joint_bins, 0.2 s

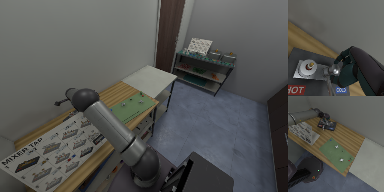R joints -4 58 -6 57 4 27 2, 792 20 109, 1 0 -100, 100 -4 1, 18, tips 12 24 124, 17 71 125, 6 45 65, -10 42 58, -22 41 53. Torso joints 685. Base. Camera -4 90 756, 46 -56 -68, -77 -64 0

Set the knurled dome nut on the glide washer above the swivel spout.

128 128 128 128 128 128 128 26 119 134 128 136 123 128 128 127 129 128 128 128 129 128 129 128 128 128 128
